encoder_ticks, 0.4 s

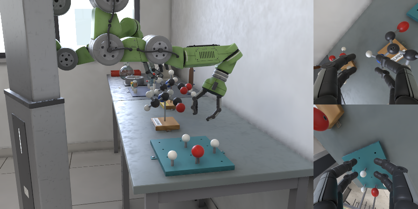R joints 20 -5 81 15 70 -158 105, 416 -314 100, -40 16 -90, 49 -80 -36, 39, tips 18 -27 147, 18 27 147, -18 28 146, -18 -28 147. L joints -25 -42 81 82 33 -104 74, 485 8 221, 52 -25 -82, -84 -34 -43, 47, tips 18 31 146, 18 -31 146, -18 -31 146, -18 31 146. Torso joints 743. Base. Camera -464 -1068 444, 63 73 -26, 76 -65 0
2272,1989,2972,2220,2844,245,3248,39,18,-27,147,18,27,147,-18,28,146,-18,-28,147,1765,1568,2973,2984,2424,864,2889,47,18,31,146,18,-31,146,-18,-31,146,-18,31,146,743,0,0,2048

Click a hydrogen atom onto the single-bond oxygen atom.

2160,2025,2817,2265,2429,266,3180,39,18,-28,147,18,27,147,-18,28,146,-18,-28,147,1765,1555,2994,2971,2421,870,2887,47,18,32,146,18,-31,146,-18,-32,146,-18,31,146,740,0,0,2048
